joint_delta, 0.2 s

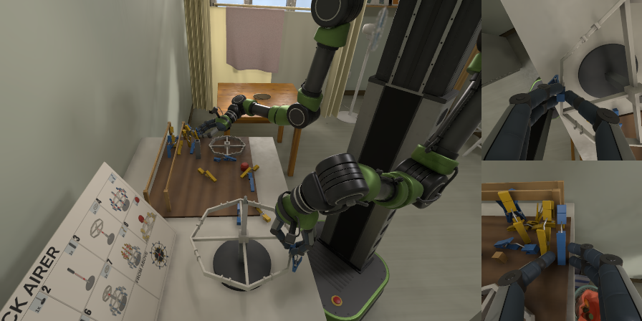R joints 83 1 82 68 -94 7, 334 -638 30, 78 -44 -44, -47 -88 4, 19, tips 0 -19 145, 12 17 147, -12 18 147. L joints -10 14 105 30 -95 136, 542 86 135, -5 4 -100, 44 -89 -6, 4, tips 0 12 145, 12 -7 145, -12 -11 147. Torso joints 640. Base. Camera 899 302 662, -53 -61 -58, -77 64 3

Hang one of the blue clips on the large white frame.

R500500500500500500501t500499500i500500500m500500500 L500498496500506497496t500493498i500501499m500511495 B500500500
